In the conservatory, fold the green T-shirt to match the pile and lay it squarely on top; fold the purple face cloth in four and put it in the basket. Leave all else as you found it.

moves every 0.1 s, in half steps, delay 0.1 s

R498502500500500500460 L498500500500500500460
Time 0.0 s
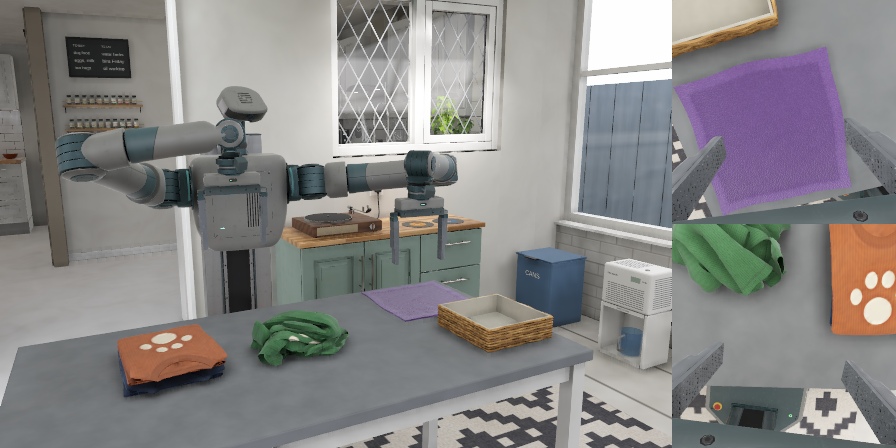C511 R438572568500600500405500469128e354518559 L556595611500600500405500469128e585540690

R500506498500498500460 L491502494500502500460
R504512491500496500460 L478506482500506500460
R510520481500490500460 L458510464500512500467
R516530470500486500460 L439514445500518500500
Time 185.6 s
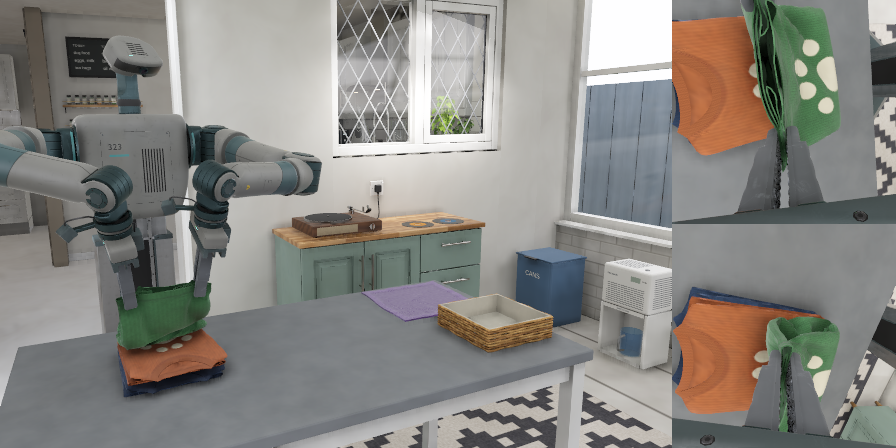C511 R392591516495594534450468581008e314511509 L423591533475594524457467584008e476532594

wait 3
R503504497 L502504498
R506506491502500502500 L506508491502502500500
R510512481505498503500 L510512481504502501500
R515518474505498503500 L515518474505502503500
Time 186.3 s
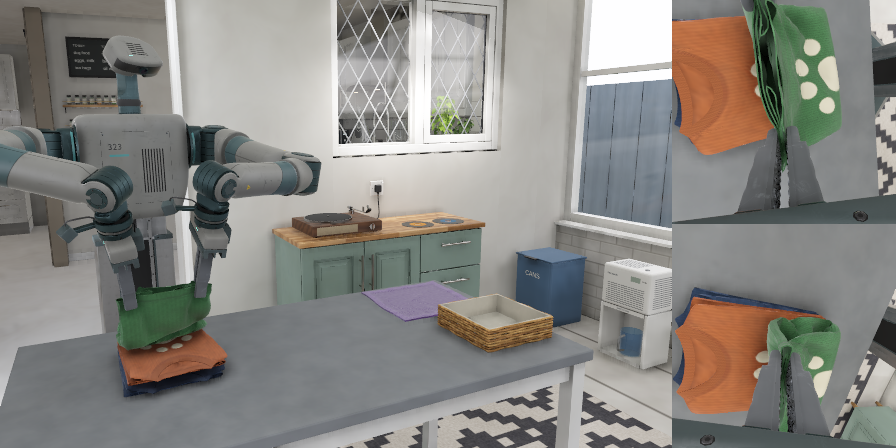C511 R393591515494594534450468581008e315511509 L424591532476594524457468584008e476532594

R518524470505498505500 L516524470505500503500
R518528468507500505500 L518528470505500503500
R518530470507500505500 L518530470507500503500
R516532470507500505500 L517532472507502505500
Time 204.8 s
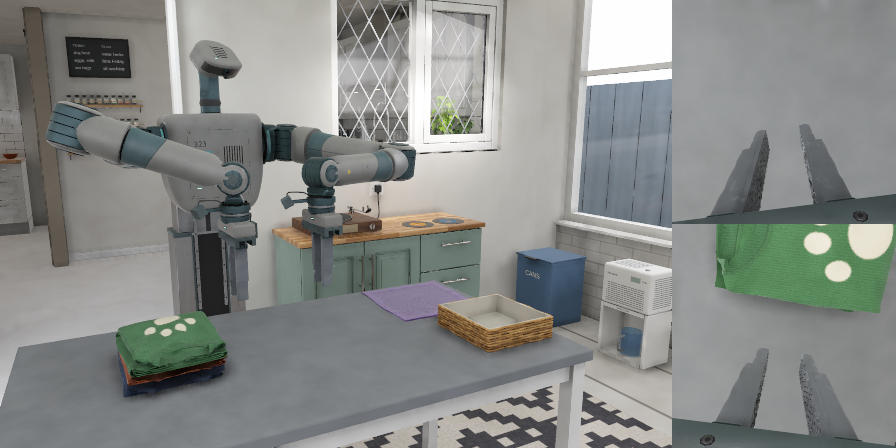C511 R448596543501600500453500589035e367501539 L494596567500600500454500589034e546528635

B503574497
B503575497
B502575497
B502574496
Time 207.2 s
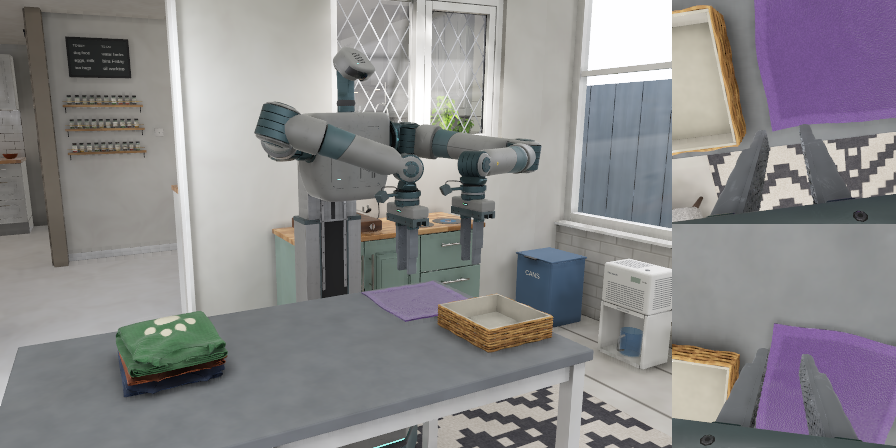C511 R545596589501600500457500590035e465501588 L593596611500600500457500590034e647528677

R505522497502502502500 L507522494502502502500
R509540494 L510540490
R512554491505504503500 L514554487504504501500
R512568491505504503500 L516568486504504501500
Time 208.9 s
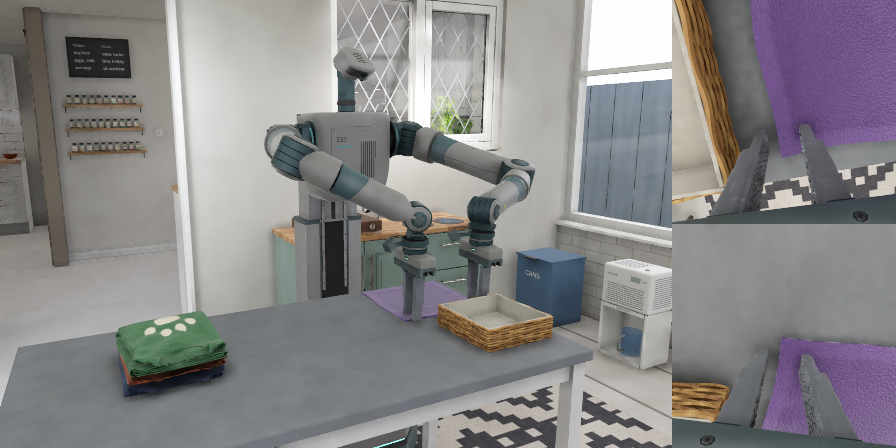C511 R549626586498600504459496591035e474521588 L597626608498600504459496591034e642545677

hold
R498500500
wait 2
L500502502
L500504502
L500506502
L498506500
L498506500
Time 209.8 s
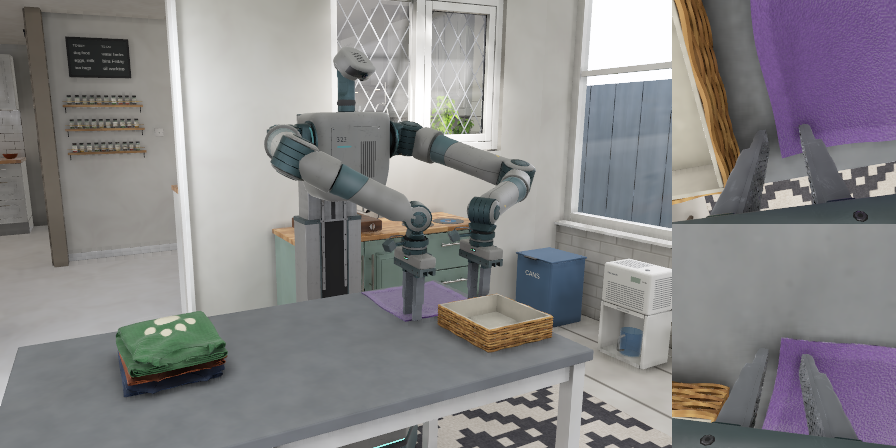C511 R549626586498600504459496591035e474521588 L597627608498600504459496591034e642545677

L498506500
L500506502
L500506502
L500506502
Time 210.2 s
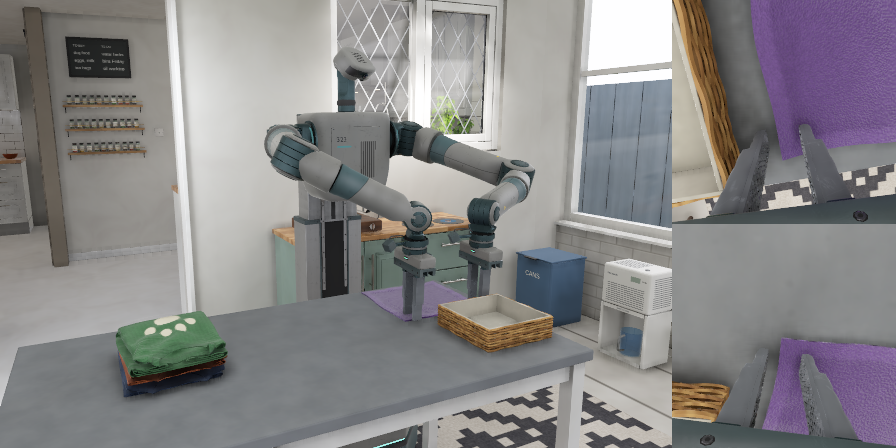C511 R549626586498600504459496591035e474521588 L597627607498600504459496591034e642546677

L498508502
L498508502
L498508502
L498500502
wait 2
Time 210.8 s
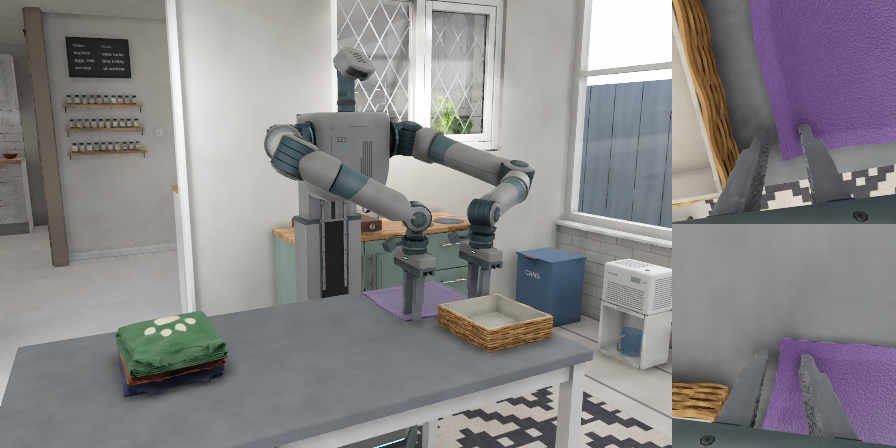C511 R549626586498600504459496591035e474521588 L597628607498600504459495591034e642546676

hold
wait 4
R498504502
R498506502
R498508502
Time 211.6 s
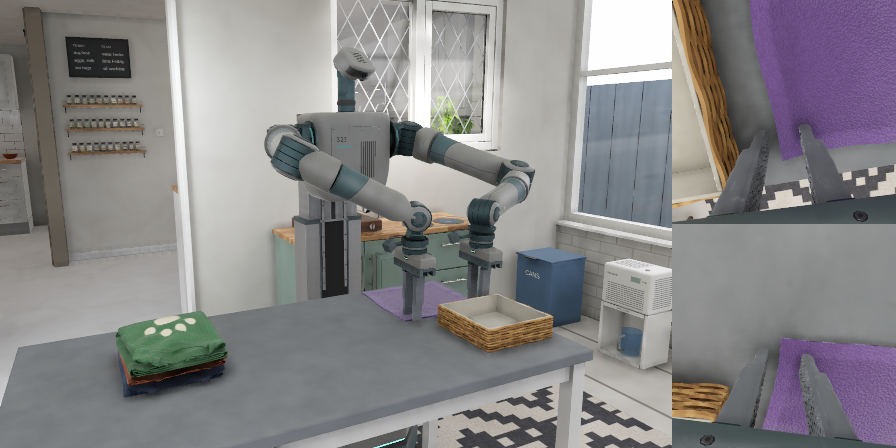C511 R549626586498600504459496591035e474521588 L597628607498600504459496591034e642546677

hold
R500506500
R500506500
R498508502
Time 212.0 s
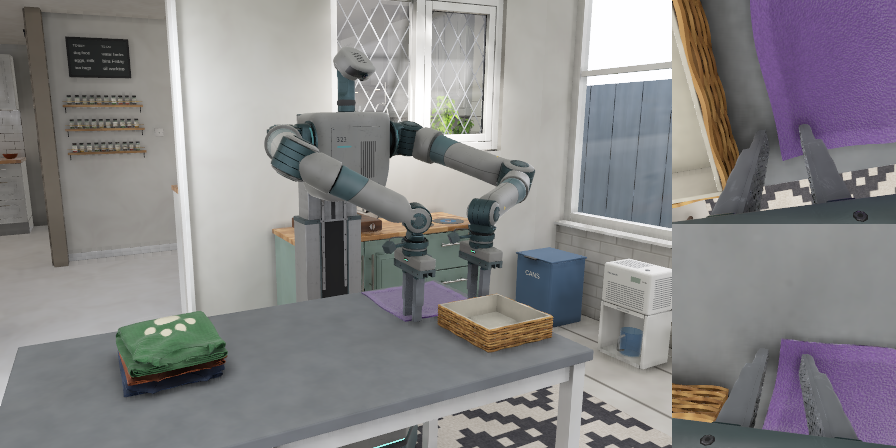C511 R549627586498600504459496591035e474522588 L597628607498600504459496591034e642546677

hold
R498506502
R498508502
hold
R498510502
R498500502
hold
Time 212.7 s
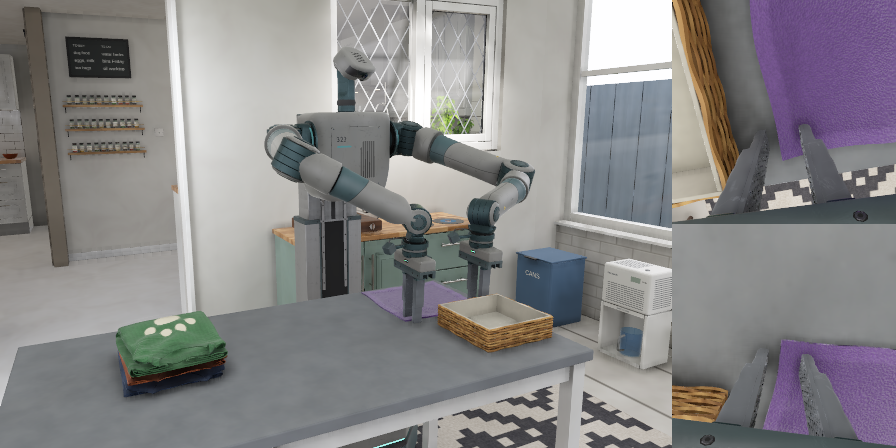C511 R549628586498600504459496591034e474523588 L597627608498600504459496591034e642546677

hold
hold
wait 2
R498504500505500503500 L500502502505500503500
R500506500509500504500 L500504502509500504500
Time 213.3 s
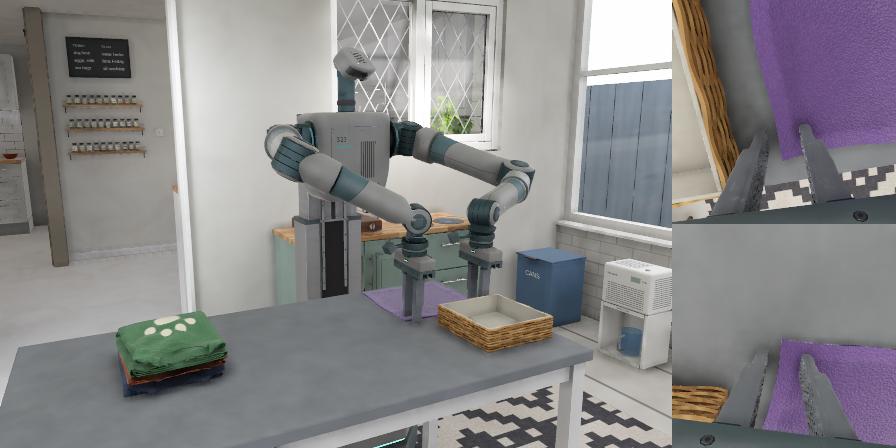C511 R549627586498600504459496591034e474522588 L597628608498600504459496591034e642546677

R500506500509500504500 L498504500509500504500
R498504502507500503496 L498504500507500503497
L497502503
R497504505500500500496 L497504505500500500496
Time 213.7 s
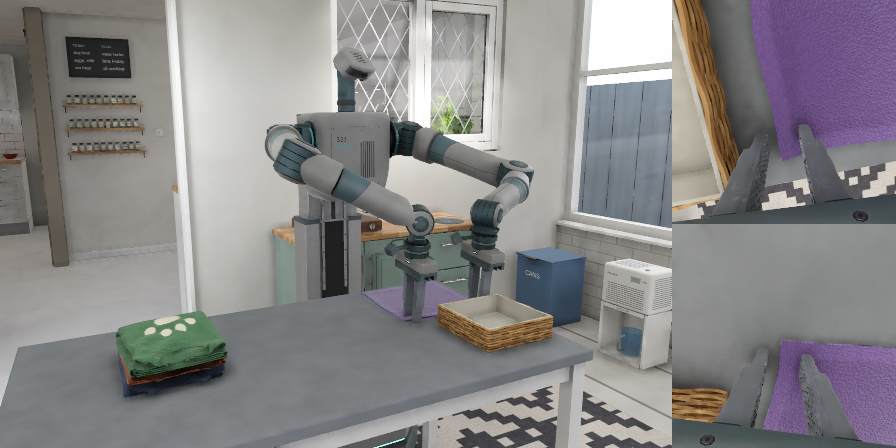C511 R549628586496600508459491591031e475524588 L597628607496600508459491591031e641546675

R497504507 L497504507
R495504507500500500496 L497504507500500500496
R496504509500500500500 L496504509500500500500
R495504507500500500494 L495504507500500500495
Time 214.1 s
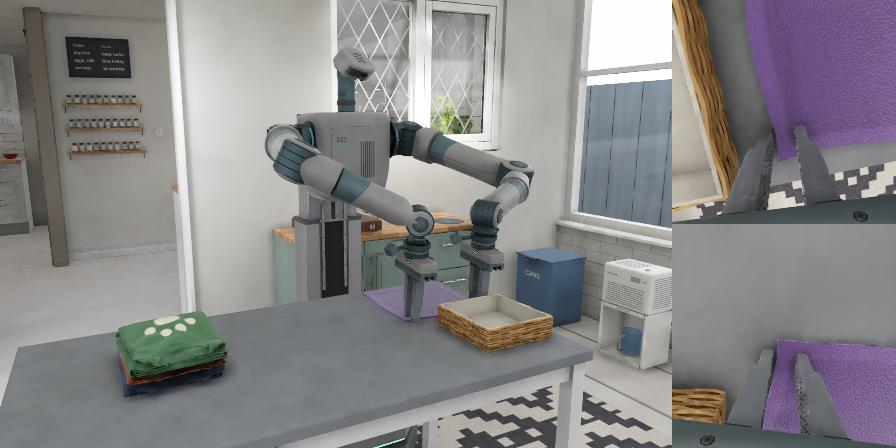C511 R549628587496600509459491591024e475524588 L597628608496600508459490591023e641546675

R497504507 L496502509
R497504507500500500496 L495504507500500500496
R497504507 L496504509
R495504507500500500494 L497504507500500500495
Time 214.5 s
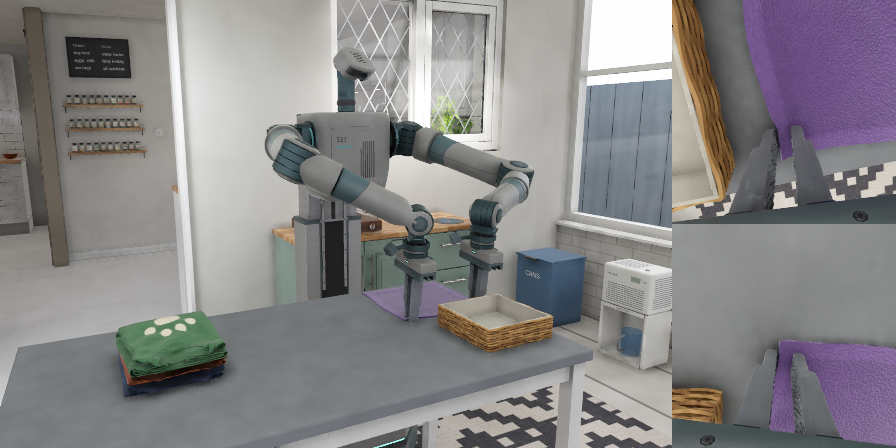C511 R548628588496600509459490591017e475524588 L596628609496600508459490591016e641546676

R495504507 L498502509
R495504507500500500496 L497504507500500500497
R495504507 L496504509
R495506507500500500495 L495504507500500500495
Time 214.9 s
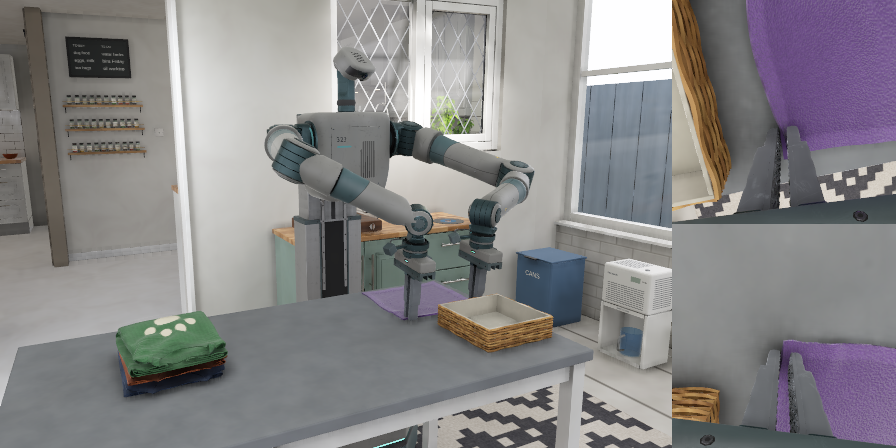C511 R548627588496600509459490591010e475524588 L596628610495600508459490591008e641546676

R495504507500500500495 L496502509
R493508508
hold
R495508505 L499504504
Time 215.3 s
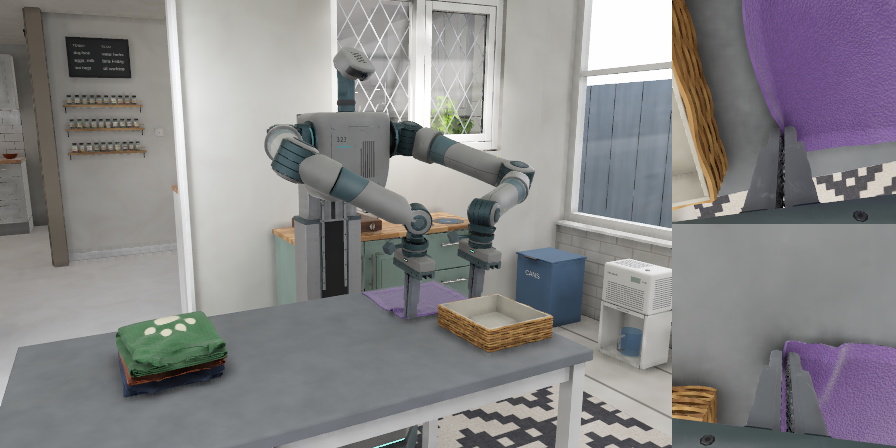C511 R548627589496600509459491591006e474523588 L595627610495600508459491591003e642547677

hold
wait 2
R497500503498500500500 L499496504500500498500
R497492505 L499488506
R495486505496500499500 L497480507
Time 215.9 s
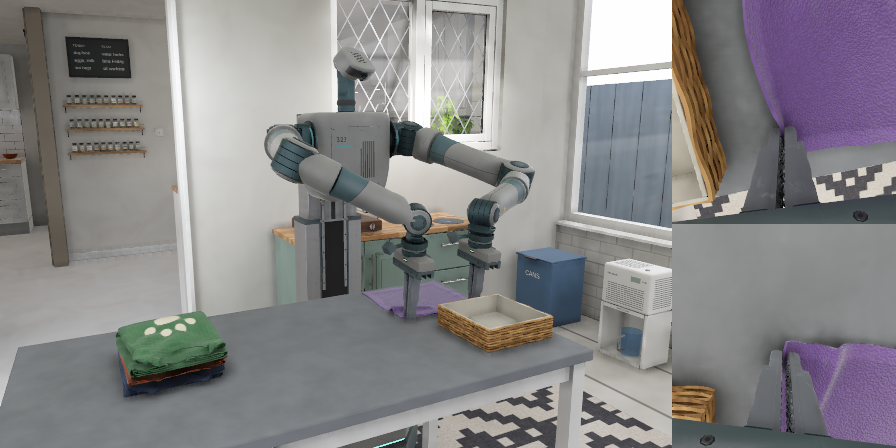C511 R548627589496600509459491591006e474523588 L595627611495600508459491591003e642547677

R495482505 L497476507498500498500
R497478503 L497474505497500497500
R497478503498500498500 L497476505
R498484502 L497482503
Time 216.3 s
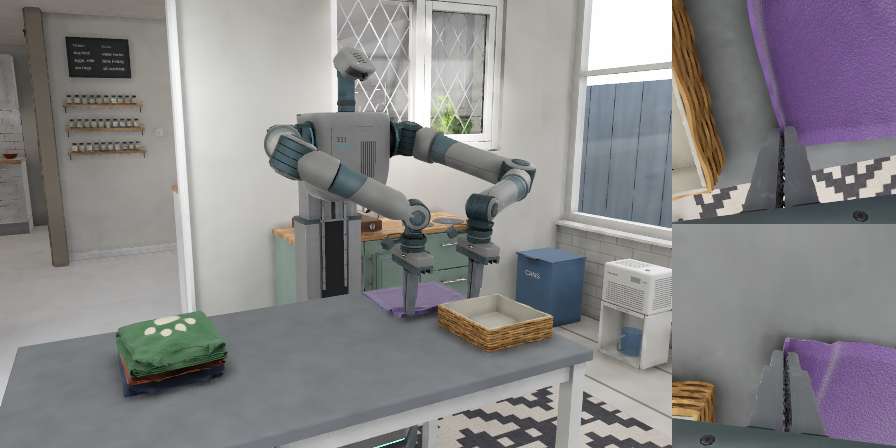C511 R547624590497600507459492591003e473521588 L595624612497600507459492591003e643545677

L498492502
hold
hold
R497492507498500500500 L497494505498502500500
R494484511 L494484511496502499500
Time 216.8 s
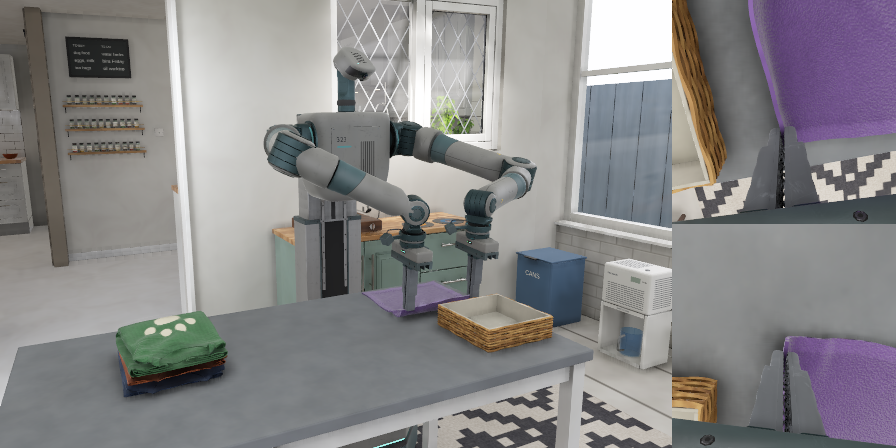C511 R547622590497600506459493591003e472519587 L595622612498600507459493591003e643544677

R492472518496500499500 L492472518
R489462525495500497500 L489464525493500497500
R486456532493500497500 L486458532
R483454536493500497500 L483456536493500497500
